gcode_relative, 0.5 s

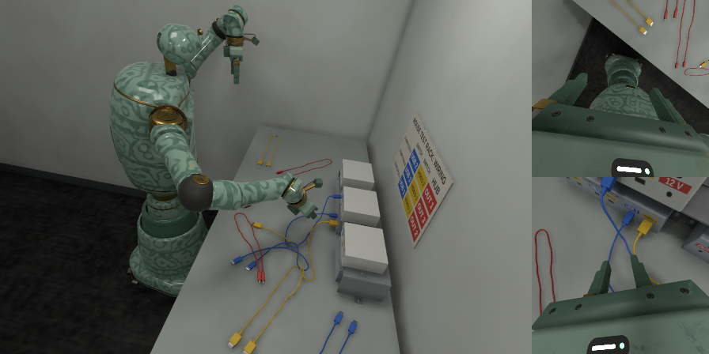R 555 -395 74, 54 26 -80, 41 -91 -1, 36. L 333 105 394, 0 0 -100, 0 -100 0, 110. Base. Camera 215 -1102 793, 18 78 -60, 98 -18 7

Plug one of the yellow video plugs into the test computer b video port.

T1 G91 G1 X-49.2 Y7.4 Z-0.1 A-1.1 B2.2 C41.6 S35.8
